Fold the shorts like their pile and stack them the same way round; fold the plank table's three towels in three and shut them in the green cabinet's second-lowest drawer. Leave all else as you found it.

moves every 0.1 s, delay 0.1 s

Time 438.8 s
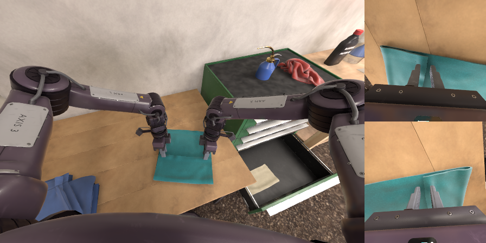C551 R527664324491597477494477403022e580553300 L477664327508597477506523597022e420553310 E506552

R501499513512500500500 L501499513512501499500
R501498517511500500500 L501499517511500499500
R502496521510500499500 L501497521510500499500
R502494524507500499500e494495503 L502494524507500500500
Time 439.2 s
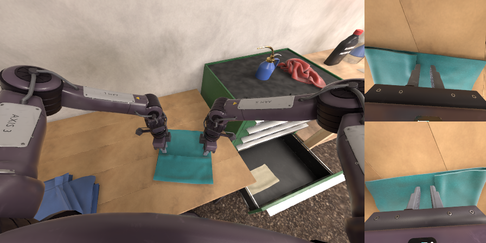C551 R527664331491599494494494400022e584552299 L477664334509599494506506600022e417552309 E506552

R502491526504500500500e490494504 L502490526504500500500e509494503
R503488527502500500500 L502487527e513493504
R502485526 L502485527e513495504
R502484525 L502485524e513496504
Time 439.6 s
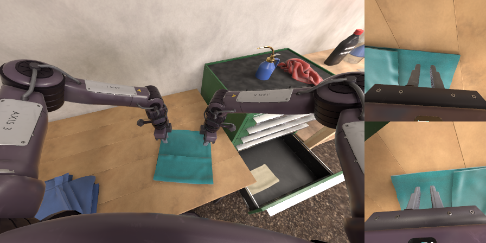C551 R528660343492600500494499400022e581549300 L478660346509600499506501600022e419549310 E506552

R502485522 L502485521e512494504
R501487517 L501487516
R501492509 L501492510
R501496503
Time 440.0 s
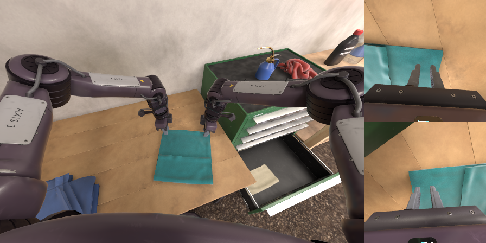C552 R529655352492600500494499400022e576547301 L478655354510600499506501600022e424547311 E506552

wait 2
L500499499
hold
R500500500500500500513 L500499500500500500513
R501503505 L501502506
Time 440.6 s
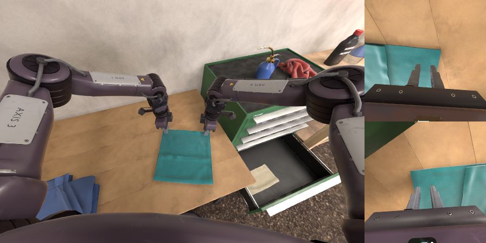C552 R529654352492600500494499400022e576547301 L478654355509600499506501600022e424547311 E506552

R501507510 L501506512
R501511512 L502510514501500500500
R501513512501500500500 L501513513
R500515507 L500515507
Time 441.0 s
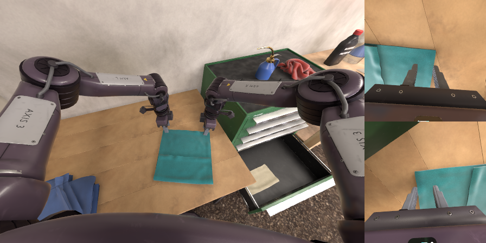C552 R529657357492600500494499400035e572550302 L479657360510600499506500600035e428549312 E506552

R500515502 L500516502
R501515499 L500516500
R501514499e494518500 L501514500
R500508499e495514500 L501508499
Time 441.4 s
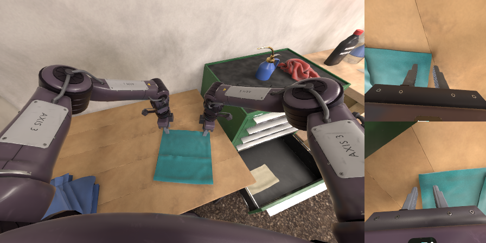C552 R529664359492600500494500400035e569555303 L479664363510600499506500600035e432555313 E506552

R501502499e496507500
hold
hold
hold
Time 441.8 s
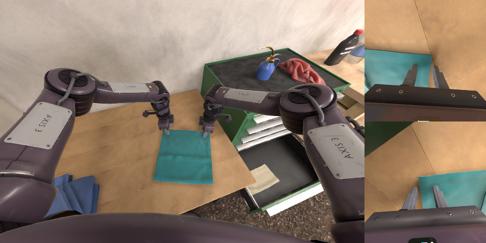C552 R529667359492600500494500400035e568558302 L479666363509600499506500600035e432556313 E506552

hold
R500500499 L500500499
R500502498 L500502499
R500503498 L500503499
R500503498 L500503498
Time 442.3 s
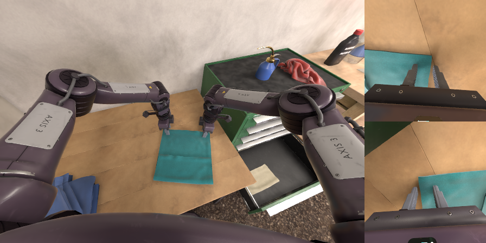C552 R529667359492600500494500400035e568559302 L479667363510600499506500600035e433556313 E506552

R500503498 L500503498
R500503498 L501503499
L501504498
hold
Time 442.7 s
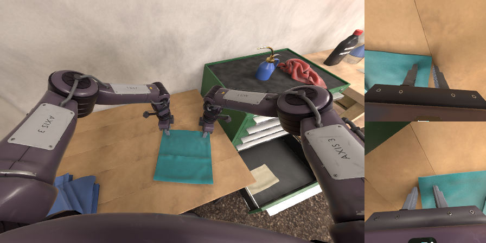C551 R529668360492600501494500400035e568559303 L479668363509600499506500600035e433557314 E506552

L500503499
hold
hold
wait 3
R500502499500500500497 L501502498501500499497
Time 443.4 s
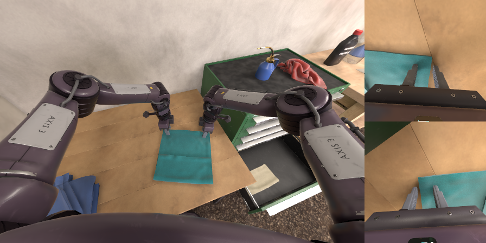C551 R529668360492600500494500400035e567560303 L479668363509600499506500600035e434557314 E506552

hold
hold
L500503499500500500497
R500502499501500500497
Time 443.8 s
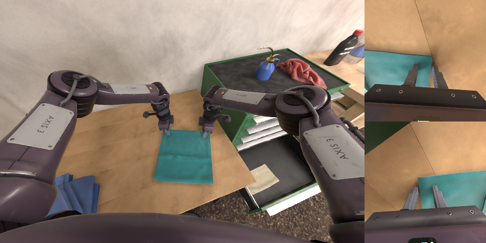C551 R529668360492600500494499400032e567560303 L479668363510599499506500600030e433557314 E506552

L500502500501500500497
R500501499501500500497
L500503500501500500497
R501502500500500500497
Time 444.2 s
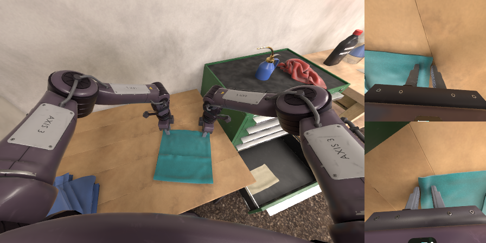C551 R529668359492600500494500400026e567559303 L479668363510599499506500600025e433557314 E506552

L500503500500500500497
R501502500501500500497
L500503500501500500497
R501502500501500500497
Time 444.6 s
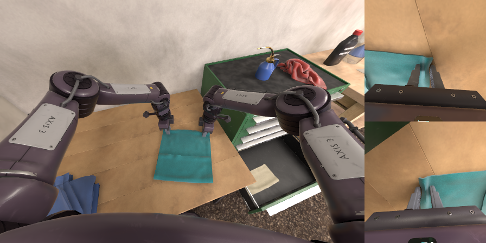C551 R529668359492600500494500400021e567560303 L479668363510599498506501600020e434558314 E506552

L500503500501500500497
R501502500500500500497
L500502500501499500497
R501502500501500500497
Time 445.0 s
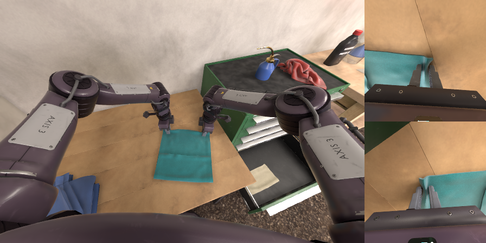C551 R529668360492600500494499400016e567560303 L479668363510600499506501600014e434558314 E506552

L500503500501500500497
R501502500500500500497
L500502500500500500497
R501502499501500500497
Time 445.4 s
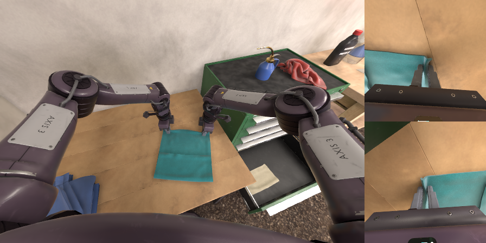C551 R529668360492600500494499400011e567560303 L479668363510600499506500600009e433557314 E506552

L500503500501500500497
R501502499500500500497
R501502499500500500500
hold
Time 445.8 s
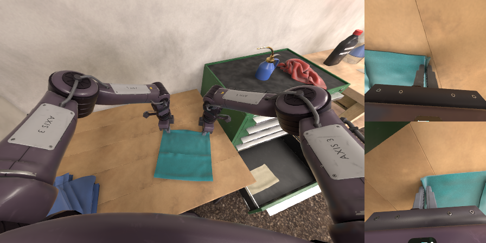C551 R529668359492600500494500400005e567560303 L479668363510600499506500600005e433557314 E506552

hold
L500502499500500500507
R501503499500500500507
L500503500
R501502499
hold
R501502499501500500507
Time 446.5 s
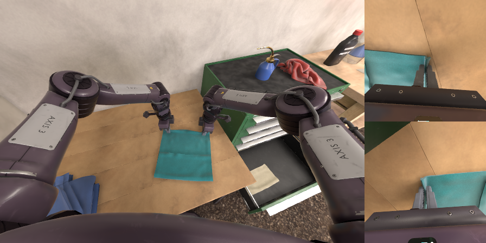C551 R529668360492600500494500400005e567560303 L479668363510600499506501600005e434558314 E506552

hold
hold
R501503499
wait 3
R501503499500500500490 L500502499501500500490
R500502499
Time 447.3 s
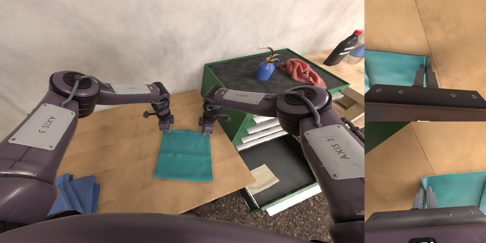C551 R529668360492600501494500400005e567560303 L479668363510600499506501600005e434558314 E506552

R500498498 L499498497
R500493496 L499493495
R500486494 L499487492501501499500
R500481491501501500500 L499482489502501499500
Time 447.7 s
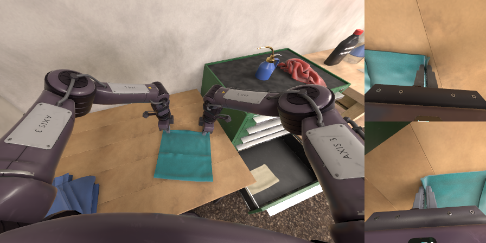C552 R529667358492600500494500400004e568558302 L479667362510600500506500600004e432556313 E506552

R500477487503501500500 L498478486503500500500
R500477484504500500500 L499476484504500500500
R500477483505500500500 L499476483505500500500
R499478480505500500500 L499478481505500500500
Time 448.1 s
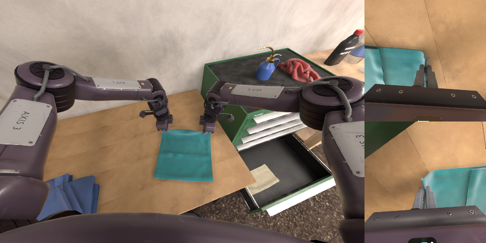C552 R529658354492600504494504400004e577552301 L479658357511599504506495600004e423550311 E506552

R499480478506500500500 L499481479506500500500
R499483477507500499500e517487492 L498484477507500500500e483489492
R498485475507500499500e515488492 L498485475507500499500e483488491
R498486474508500499500e515491492 L498486473508500499500e483491490
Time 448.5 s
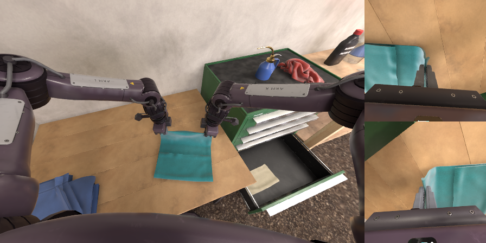C552 R528649345493599514494513401004e587545297 L478649348511599513506486599004e413544307 E506552

R498488473508500500500e514494492 L498488473508500499500e484496491
R499491472508500500500e511495493 L498491472508500500500
R499495473508500499500 L499494473508500500500
R499499473508500499500 L498499473508500500500
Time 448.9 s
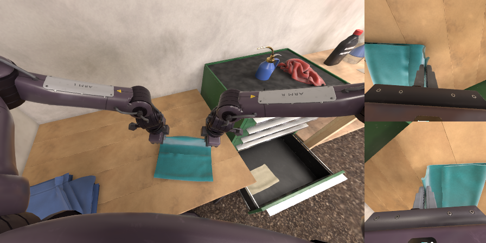C551 R527644333493596526494525403004e594541293 L477644336512596525506474596004e406541303 E506552

R498504472508500499500 L498504473509500499500
R498509472508500499500 L498509473509500499500
R498512473509500499500 L499512473508500500500
R498514474509500500500 L498514473508500500500e497524499
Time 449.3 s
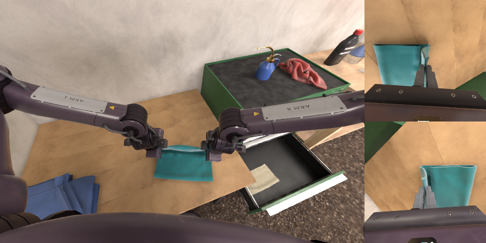C551 R527645322494593537494537407004e595543293 L476645325513592537506462592004e402544301 E506552

R499516476508500500500 L499515475508500499500e494529496
R499516477507500499500 L499516477508500499500e493530495
R498516479507500499500 L499517479507500500500e496525497
R498517481506500500500 L499518481506500500500e501516500
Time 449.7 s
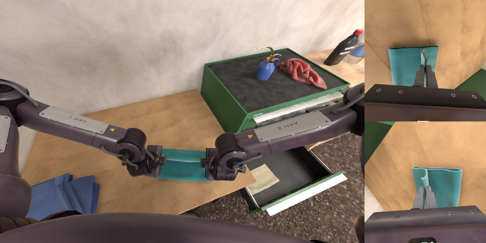C551 R526652311495587548494548412004e592550295 L476652314513587548505451587004e401555301 E506552

R499517484505500500500 L499517484505501499500e506505503
R500516487504500500500e490516504 L500515487504501499500e512499507
R500512490503500500500 L501512491503500500500e517498512
R500509492503500499500 L500509493503500500500e518497511
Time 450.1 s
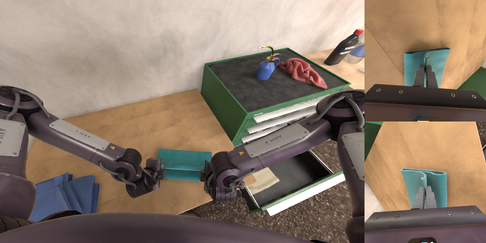C551 R526659304495584555494554416004e587558298 L475659307514583554505445583004e403559302 E506552

R500506495 L500505495e510498506
Le503498503
hold
hold
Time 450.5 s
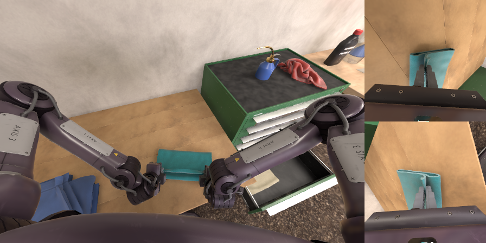C551 R526662303496582557495556418004e585561298 L475663305514582556505443582004e408559305 E506552

hold
R500499499500500500518 L500499499500500500518
hold
hold
hold
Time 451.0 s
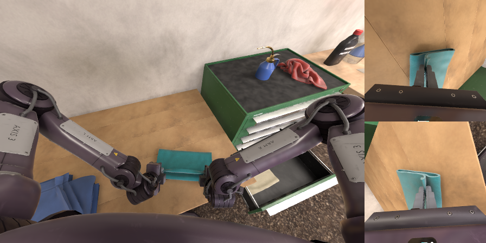C551 R526662303496583556495556417004e585561298 L475663305514582556505443582004e408558305 E506552

hold
hold
hold
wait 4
R500499498498500501500 L501500498498500500500
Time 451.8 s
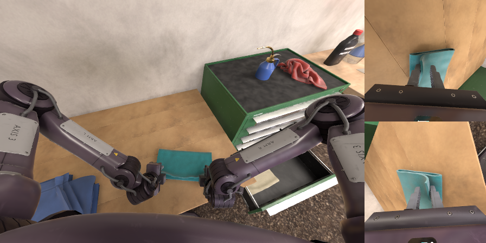C551 R526662303496582556495556418022e585561298 L475663305514582556505443582022e408558305 E506552

R500499497496500501500 L501499498496500500500
R499498496494500500500e509497498 L501499497494499500500
R499498496493500500500e512501494 L500499495493500501500
R500499495492500501500e516501492 L499499495492500501500
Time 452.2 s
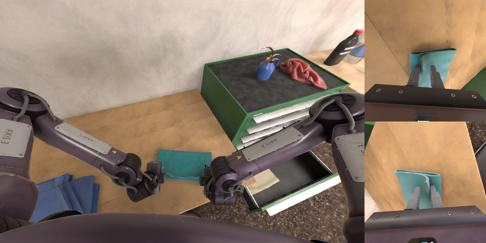C551 R525662302495585552495551414022e587560297 L476663305514585551505448585022e403562301 E506552

R501499494491500501500e514499493 L500498495491499501500
R500499494491499501500e508494496 L500499494490499501500
R499499494491499501500e506494497 L499499494490500501500e499501498
R499500494491500501500e505496497 L499500494491500501500
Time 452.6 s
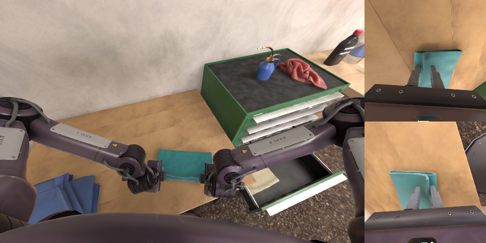C551 R525662300494591540495540408022e592559295 L475662303512591539505460592022e400564299 E506552

R500501493491500500500 L500501494491500501500
R500500493490500500500 L501500494491500501500
R500500493490500501500 L500500493491500501500
R500501492491500501500 L500501492491500501500
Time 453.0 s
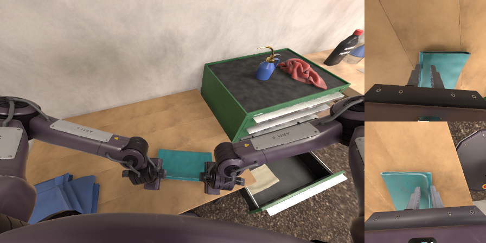C551 R525662297493596526495526404022e594558294 L475662300511596526506474596022e400564299 E506552

R499500491491500501500 L500501491490500500500
R499499490491500501500 L500499489491500500500
R500499488492500500500 L499498488492500501500
R500498486494500500500 L499497486494500501500
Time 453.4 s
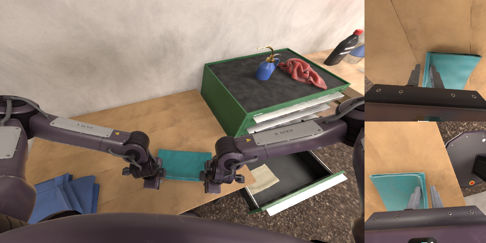C551 R525662293492599512494512401022e595557293 L475663297511599512506488599022e400563299 E506552

R499496486496500500500 L500496486496500500500
R499497490498500500500 L500497490497500500500
hold
hold
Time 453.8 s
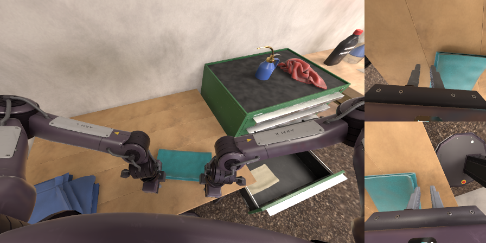C551 R525661289492600506494505400022e595558293 L475661292510599504506495600022e400563299 E506552

hold
hold
R496493501501500499526 L504493499502500500526
R493487502502501498500 L508487500503500501500
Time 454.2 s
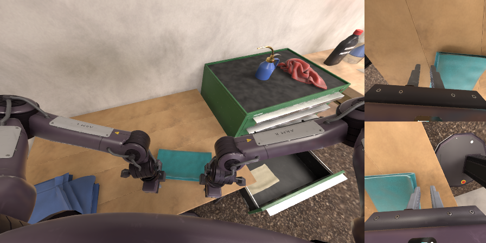C551 R525661288492600505494505400022e595558293 L475662292510599504506495600022e400563299 E506552

R492486504503501498500 L508487503504500501500
R494490507504500498500e488491508 L507490506504500501500
R498494511504500499500 L505494510504500501500
R500498515503500499500 L503497514503500501500e504495504
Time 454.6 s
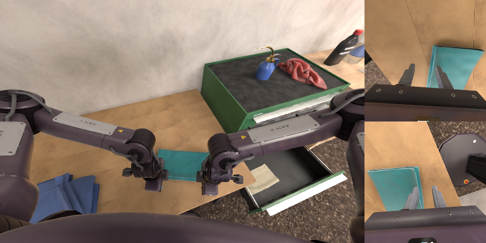C551 R522656291495599510494509401038e590554296 L478657293509599509506490599048e404561303 E506552

R501500516502500500500 L502499516503500500500e502495501
R502500515502500500500 L501500516e499496500
R502499509 L500500510
hold
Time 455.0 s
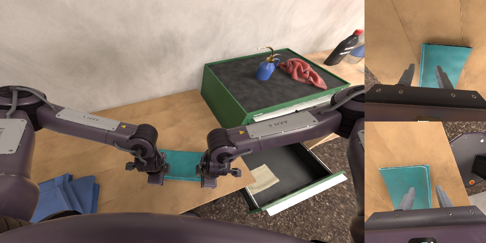C551 R522656298496599513494513401048e590553296 L479656300508599513506486599048e405560303 E506552

L500499499501500500500
hold
R500500499
hold
